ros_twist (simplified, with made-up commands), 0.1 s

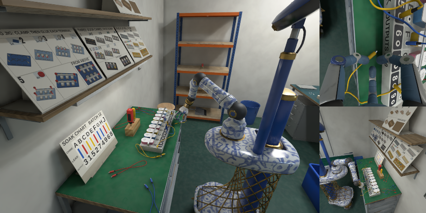R 473 -327 34, 42 30 -85, 85 -47 25, 20, tips 0 -18 133, 16 9 133, -16 9 133. Base. Camera 286 1028 837, 23 -87 -43, -97 -26 0

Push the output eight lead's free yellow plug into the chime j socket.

twist: {linear: {x: 0.005, y: 0.005, z: -0.062}, angular: {x: -0.03, y: 0.00, z: -0.04}}
gripper: {position: 0.020}
thumb: {thumb_x: 0.000, thumb_y: 0.000, thumb_z: 0.000}
index: {index_x: 0.000, index_y: 0.000, index_z: 0.000}
middle: {middle_x: 0.000, middle_y: 0.000, middle_z: 0.000}
cmd_vel: {linear: {x: 0.000, y: 0.000}, angular: {z: 0.00}}
